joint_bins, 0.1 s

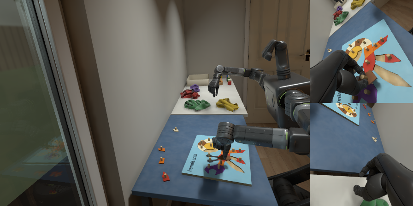R joints 117 89 -95 98 122 -78 -53, 419 -420 154, 0 0 -100, 46 89 0, 12, tips 15 28 124, 15 66 126, 6 43 74, -10 40 66, -22 40 59. L joints 95 87 -88 104 129 -72 -75, 391 355 79, 1 -9 -100, -10 99 -9, 0, tips 15 -36 124, 16 -57 125, 7 -44 64, -10 -41 57, -21 -40 52. Torso joints 174. Base. Camera 441 1206 639, 29 -91 -30, -96 -27 -11

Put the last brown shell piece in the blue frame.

128 128 128 128 128 128 128 31 128 128 128 128 128 128 128 128 128 128 128 128 128 128 128 138 116 116 127 130 137 132 0 128 128 128 128 128 128 128 128 128 128 128 128 128 128 128 128 128 128 128
